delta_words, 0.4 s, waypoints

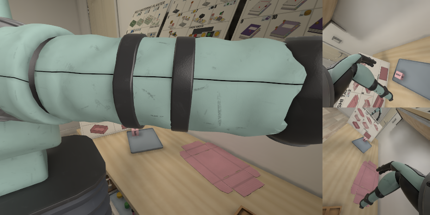R 222 221 493, 0 100 -1, -21 1 98, 81, tips 13 -10 103, 18 89 104, 3 90 105. L -202 228 975, -1 100 -3, -22 -4 -98, 81, tips 13 10 103, 18 -89 104, 4 -89 105. Base. Camera 1314, -1 32 95, 100 2 0

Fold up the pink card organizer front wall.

R left 29 down 1 away 52 ccw 7t500500500i500500500m500500500 L right 102 up 3 near 121 tipaway 4 cw 20 tipright 2t500500500i500500500m500500501 B500500500
